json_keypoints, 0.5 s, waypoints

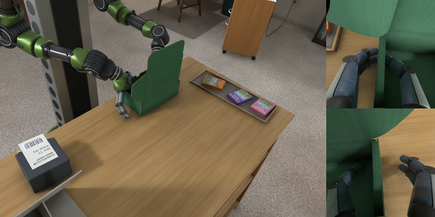R 460 -52 23, 69 -3 -72, -3 -100 2, 84, tips 0 -52 145, 12 50 146, -12 49 146. L 462 160 26, 73 -3 -69, -3 -100 1, 6, tips 0 10 146, 12 -13 146, -12 -13 146. Base. Camera 1005 -579 746, -45 57 -68, 73 68 9
{"right": {"points": [377.3, -48.0, 109.5, 461.7, 0.0, 21.7, 458.1, -104.4, 23.4], "thumb": [0.0, -51.6, 145.4], "index": [11.5, 50.4, 146.2], "middle": [-11.5, 49.4, 146.4]}, "left": {"points": [374.3, 163.2, 107.9, 461.2, 146.7, 25.8, 462.0, 173.0, 25.6], "thumb": [0.0, 10.2, 145.6], "index": [11.5, -13.3, 146.3], "middle": [-11.5, -13.1, 146.3]}, "base": [0.0, 0.0, 0.000]}

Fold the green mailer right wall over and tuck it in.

{"right": {"points": [359.2, -49.1, 147.6, 445.1, 3.1, 61.6, 442.0, -108.3, 63.1], "thumb": [0.0, -55.5, 145.0], "index": [11.5, 54.0, 146.6], "middle": [-11.5, 53.8, 146.6]}, "left": {"points": [373.1, 165.0, 94.9, 461.5, 150.8, 14.3, 462.2, 170.8, 14.1], "thumb": [0.0, -1.8, 139.1], "index": [11.5, -2.9, 142.6], "middle": [-11.5, -2.9, 142.5]}, "base": [0.1, 0.1, 0.000]}
